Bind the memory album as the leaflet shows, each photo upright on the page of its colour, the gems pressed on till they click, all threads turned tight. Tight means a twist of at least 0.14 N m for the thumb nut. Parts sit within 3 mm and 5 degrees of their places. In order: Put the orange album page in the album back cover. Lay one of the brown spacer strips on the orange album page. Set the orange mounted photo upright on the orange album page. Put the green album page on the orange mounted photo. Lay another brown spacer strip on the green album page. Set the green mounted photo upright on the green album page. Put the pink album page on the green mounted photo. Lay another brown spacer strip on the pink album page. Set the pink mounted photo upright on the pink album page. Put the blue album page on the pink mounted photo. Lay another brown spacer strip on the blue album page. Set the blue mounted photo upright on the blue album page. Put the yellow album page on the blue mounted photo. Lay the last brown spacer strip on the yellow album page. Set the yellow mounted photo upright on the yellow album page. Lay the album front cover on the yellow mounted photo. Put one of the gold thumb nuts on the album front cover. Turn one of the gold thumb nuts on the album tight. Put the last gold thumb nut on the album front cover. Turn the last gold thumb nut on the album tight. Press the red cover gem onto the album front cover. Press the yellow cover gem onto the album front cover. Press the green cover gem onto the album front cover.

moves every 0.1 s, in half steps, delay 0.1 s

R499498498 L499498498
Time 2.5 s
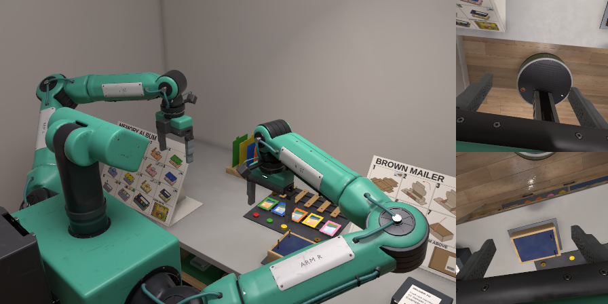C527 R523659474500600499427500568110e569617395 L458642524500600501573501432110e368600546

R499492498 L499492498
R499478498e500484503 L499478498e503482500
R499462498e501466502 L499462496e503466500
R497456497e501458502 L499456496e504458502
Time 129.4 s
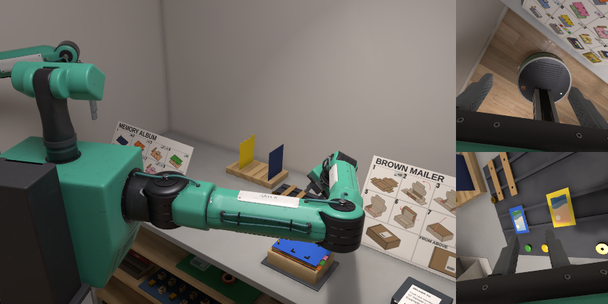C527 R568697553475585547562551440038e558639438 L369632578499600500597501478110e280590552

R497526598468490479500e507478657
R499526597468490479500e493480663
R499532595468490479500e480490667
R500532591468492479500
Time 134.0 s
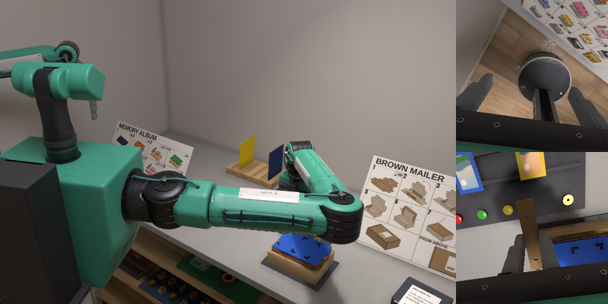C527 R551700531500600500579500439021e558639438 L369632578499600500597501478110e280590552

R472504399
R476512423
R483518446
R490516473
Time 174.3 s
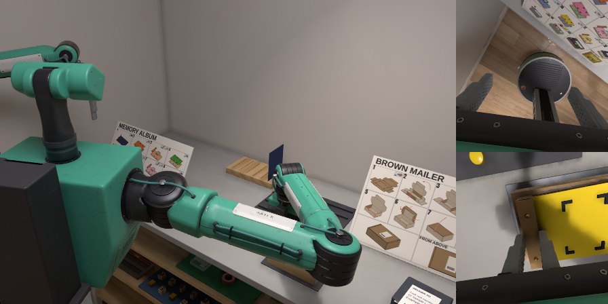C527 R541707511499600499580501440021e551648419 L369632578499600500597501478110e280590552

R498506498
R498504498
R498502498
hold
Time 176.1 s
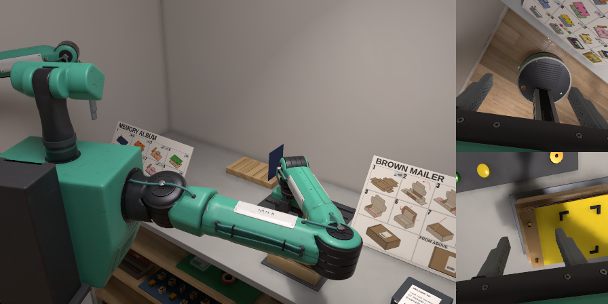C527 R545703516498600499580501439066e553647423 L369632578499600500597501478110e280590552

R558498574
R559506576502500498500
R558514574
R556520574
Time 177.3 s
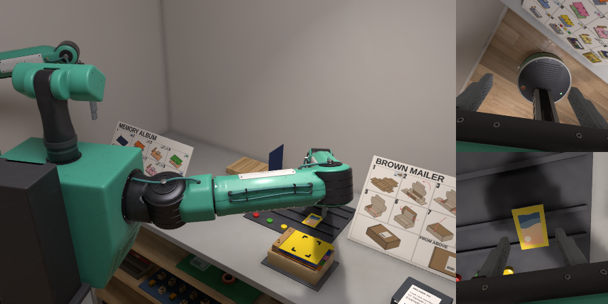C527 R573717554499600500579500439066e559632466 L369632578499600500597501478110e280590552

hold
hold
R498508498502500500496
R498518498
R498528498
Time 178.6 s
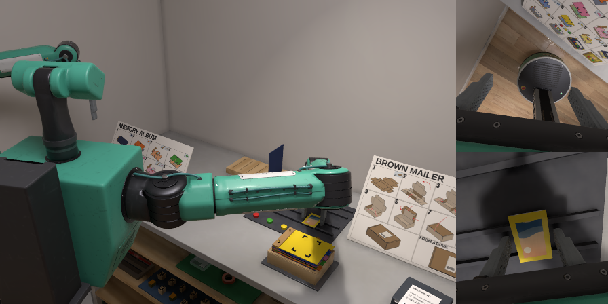C527 R573725554500600500579500439062e559636468 L369632578499600500597501478110e280590552

hold
hold
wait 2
R498488498500498500500
R497476496500494500500
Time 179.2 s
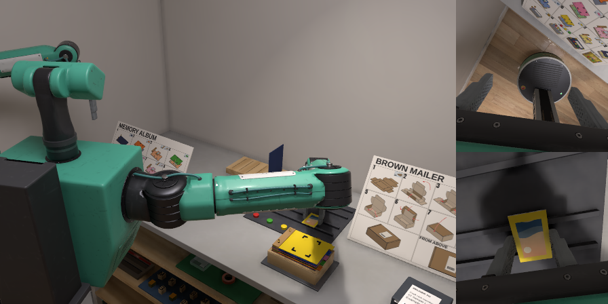C527 R573725554500600500579500439049e559636468 L369632578499600500597501478110e280590552

R497464492500480500500
R496456488500464500500
R491454479500444500500
R487456468500432500500
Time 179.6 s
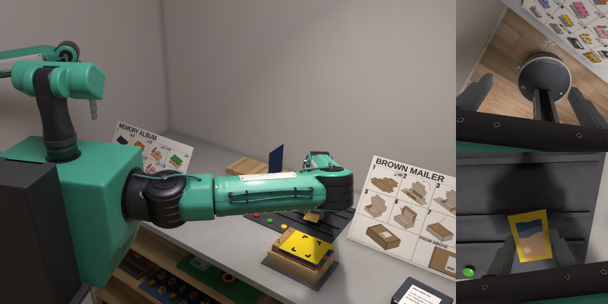C527 R572717552500600500590500456049e560635465 L369632578499600500597501478110e280590552

R483454454500426500500
R480454440498424500500
R475454429498424500500
R471454420500424500500
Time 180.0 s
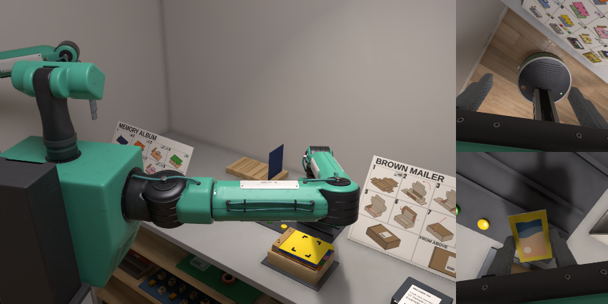C527 R569708542500600500599500510049e560636452 L369632578499600500597501478110e280590552

R470458412500424500500
R469464410498424500500e476534415
R470474416498422500500
R472480425498422500500
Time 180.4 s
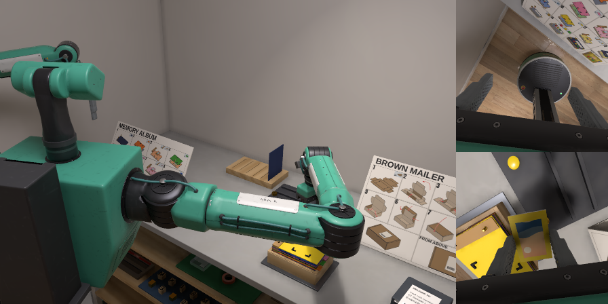C527 R563700523500600500578500562049e556642433 L369632578499600500597501478110e280590552

R475488433498424500500
R479492443498424500500e478522453
R484496452498422500500e480524463
R486498460498424500500
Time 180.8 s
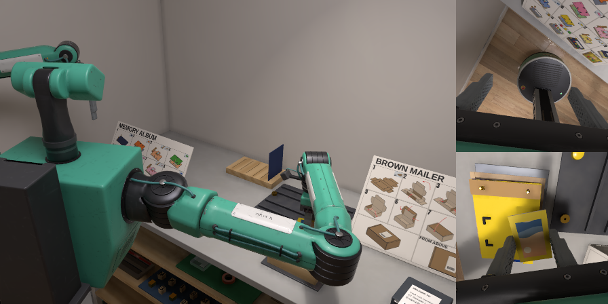C527 R559698510500600500532500595049e551648419 L369632578499600500597501478110e280590552

R486502466498424500500
R489506469498424500500
R490506477500422500500e489510480
R493506481500424502500e492508487
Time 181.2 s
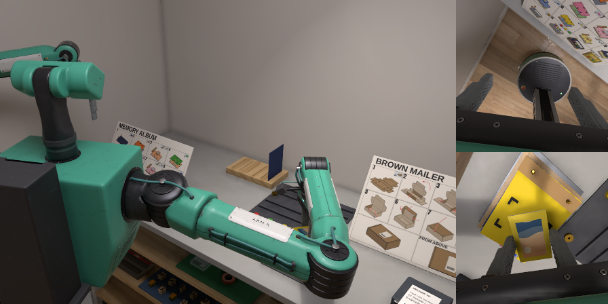C527 R557699503499600499475501597049e548650412 L369632578499600500597501478110e280590552

R493508483498424500500e494502489
R494510487500428500500e494500491
R494518491500442500500e497498494
R497524494500460500500e500496498
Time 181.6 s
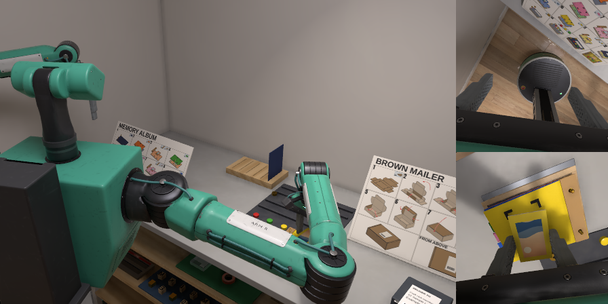C527 R556701500499600499429500570049e546651409 L369632578499600500597501478110e280590552

R497522496500478500500e500498500
R498516498500492500500
R498508498
R498502498
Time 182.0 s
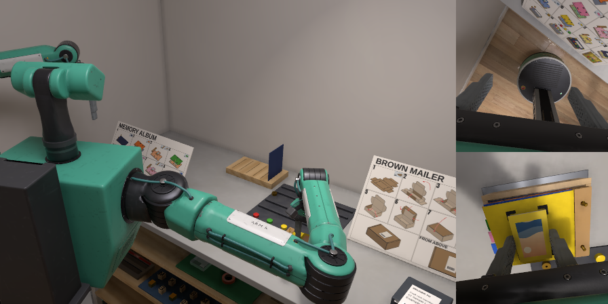C527 R556706500499600498420500559049e545651408 L369632578499600500597501477110e280590552

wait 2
R498500500
R500502500
R500506500
R500508500
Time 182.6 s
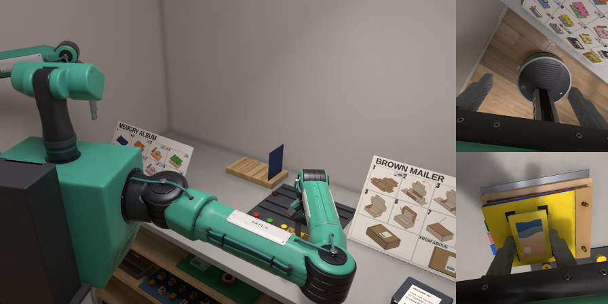C527 R556707500499600498420500560049e546650409 L369632578499600500597501478110e280590552

R500506500
R498504498
R498500498
hold
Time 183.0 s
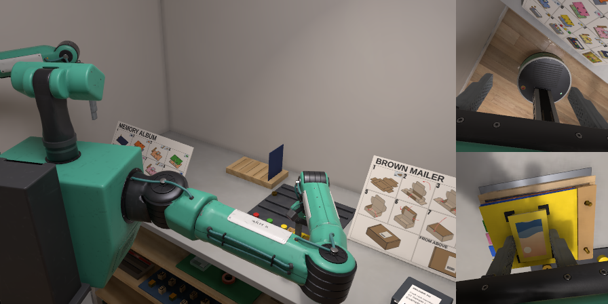C527 R556709500499600498420500560049e546650409 L369632578499600500597501478110e280590552

hold
R498498498
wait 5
R498500498500498500500
R498502498
hold
hold
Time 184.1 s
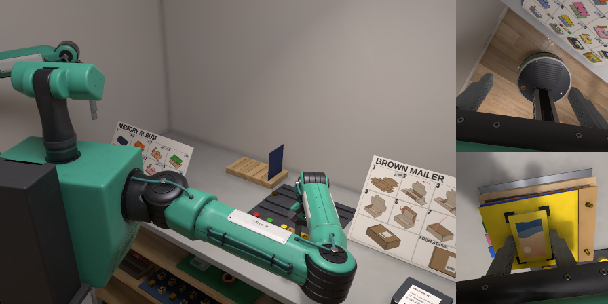C527 R556709500499600498419500559049e546650409 L369632578499600500597501478110e280590552

hold
R498498498500500500510
R498498498500500500508
hold
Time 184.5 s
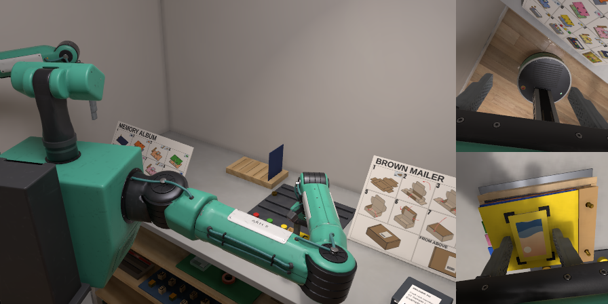C527 R556709500499600498419500559058e546650409 L369632578499600500597501478110e280590552

hold
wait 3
R498488502502502500500
R499474506502508498469
R498456523504522497500e511500517
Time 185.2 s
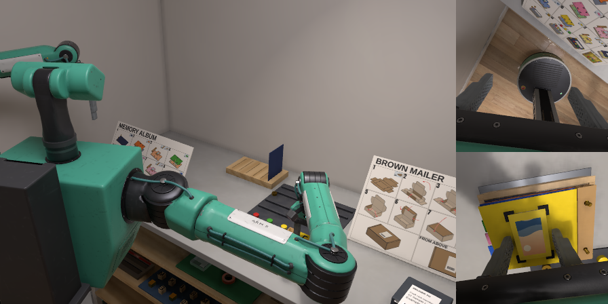C527 R556708501499600499420500560057e546650409 L369632578499600500597501478110e280590552

R494442541506538497500e519498533
R494434562509554494500e526494549
R494432576511566494500
R493436584514570496500
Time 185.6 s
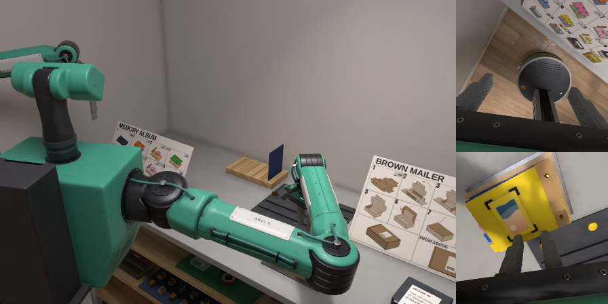C527 R556696511503600504443499582026e549650415 L369632578499600500597501478110e280590552

R491442586514570498500
R490446589516570497500
R490450593518570499500
R491456595518570501500
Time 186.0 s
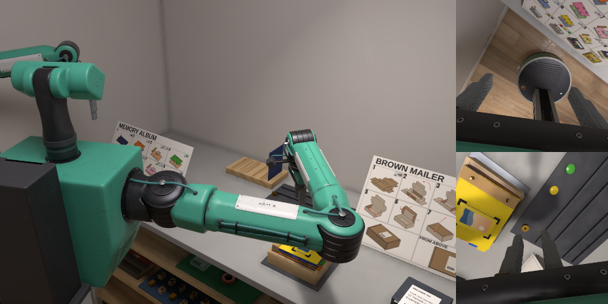C527 R554684530509599511491490599026e556642430 L369632578499600500597501478110e280590552

R489460597521570503500
R489464599521568503500
R489468599521568505500
R489472599523568506500e503462585
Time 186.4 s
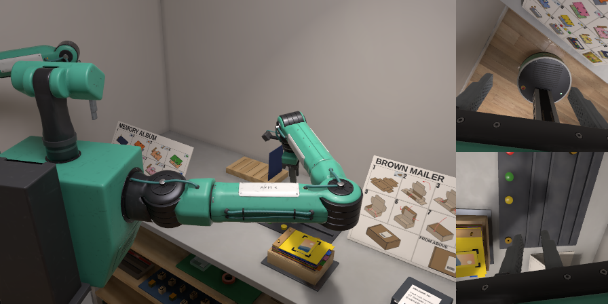C527 R552677552514597518541477588026e559635448 L369632578499600500597501478110e280590552

R489476599523568506500e499460583
R490478601525568506500
R488484603526566508500
R488488603528566512500
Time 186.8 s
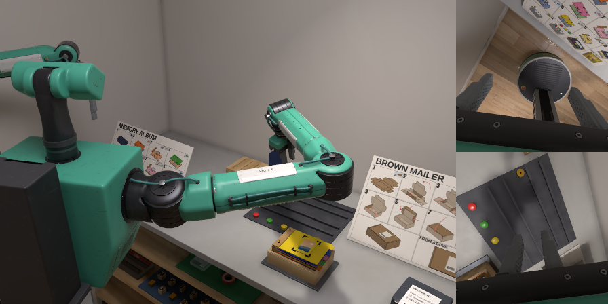C527 R550672574520594526579469552026e559627466 L369632578499600500597501478110e280590552

R490494603528566512500
R490500603529564514500
R490504603531564515500e475486585
R490510601531564515500
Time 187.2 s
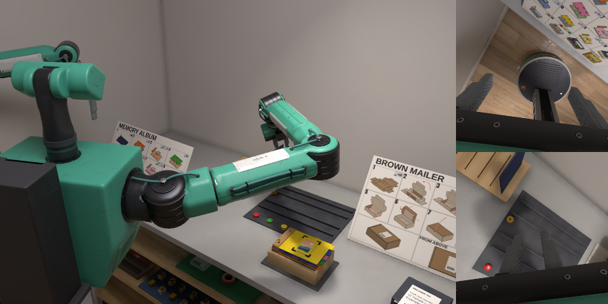C527 R547672596525591533596472503026e555623485 L369632578499600500597501478110e280590552

R490514601533562515500
R491524595533560517500
R492528588531556517500
R495530568525544514500
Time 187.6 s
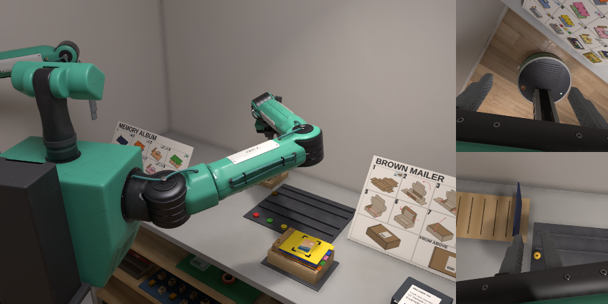C527 R545676618531586540589489455026e548623502 L369632578499600500597501478110e280590552

R497528543518528509500
R499520518511514504500
R501512504
hold
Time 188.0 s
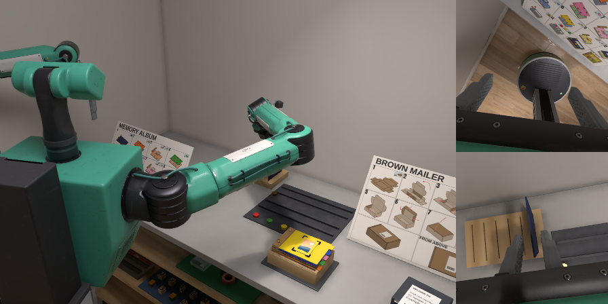C527 R544682626533584543579500439026e544627511 L369632578499600500597501477110e280590552

hold
hold
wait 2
R500498498500502500500
hold
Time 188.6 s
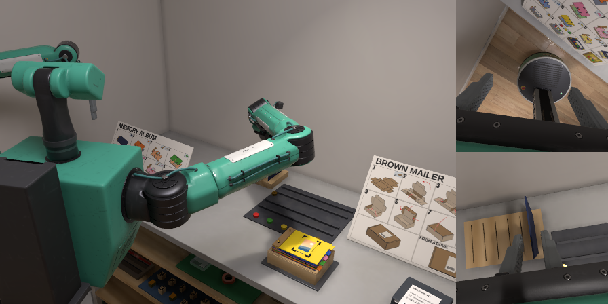C527 R544682626533584543579500439026e544627511 L369632578499600500597501478110e280590552

hold
hold
R500506502500500500496
R503516508
R507528517498498498500
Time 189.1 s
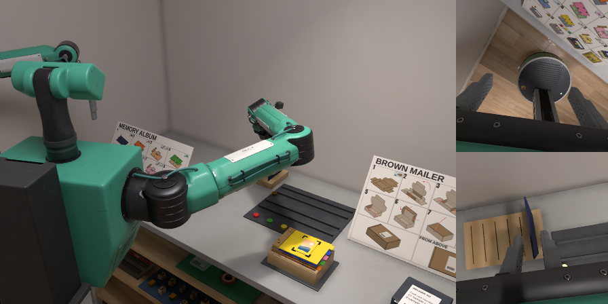C527 R545683627533584543579500438022e544628512 L369632578499600500597501478110e280590552

R510536523
R511538520
R513534516
R508522511500500500500
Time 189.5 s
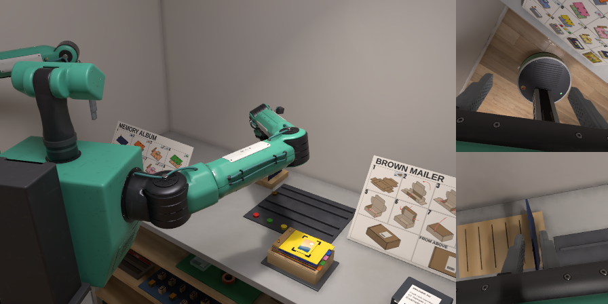C527 R547691631534584542579499439022e541631516 L369632578499600500597501478110e280590552

R505514505
R502504502
hold
hold
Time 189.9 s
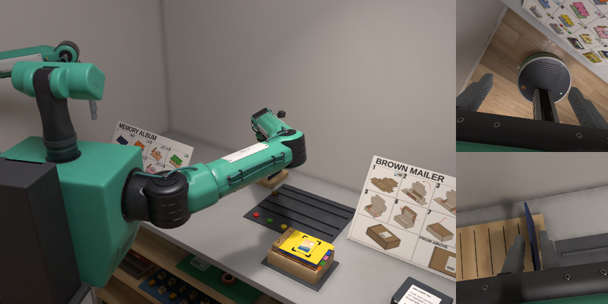C527 R548695633533585542579499439022e540633518 L369632578499600500597501478110e280590552

R498498498500500500478
hold
hold
hold
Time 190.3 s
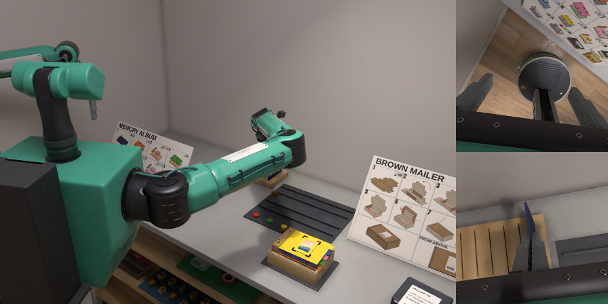C527 R548695633533585542579499439002e540633518 L369632578499600500597501478110e280590552

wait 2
R500488498e495492507
R499478496
R498458488502500502500
R500448476503500504500
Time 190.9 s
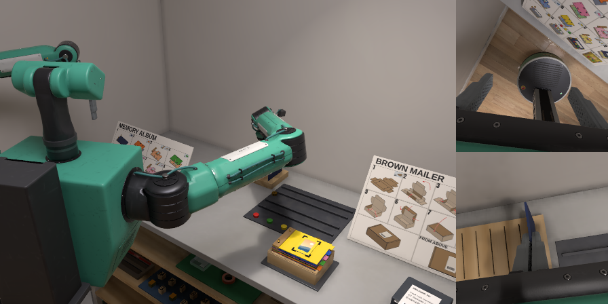C527 R548693633533585542579499439002e540632518 L369632578499600500597501477110e280590552

R504448451507500509500
R504458424510500515500
R509472405515500520500
R510480397518500523500
